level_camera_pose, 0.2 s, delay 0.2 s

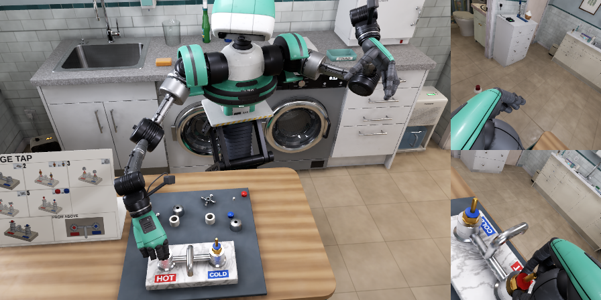R -181 816 559, 7 100 5, 46 1 -89, 13, tips 15 25 124, 15 63 126, 6 43 74, -10 41 66, -21 39 59. L 386 442 829, -50 63 -60, -84 -19 50, 96, tips 15 12 123, 21 -106 124, 4 -106 125, -13 -107 122, -28 -104 102. Base. Camera 923, -1 63 78, 100 1 0
R455704390507600505546501411013t500500500i500500500m500500500r500500500l500500500 L596611457450563440416481550096t500500500i500500500m500500500r500500500l500500500 B500500500

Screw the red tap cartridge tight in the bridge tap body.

R454705390508600498461501408000t504531490i506471487m500500495r500500495l501500497
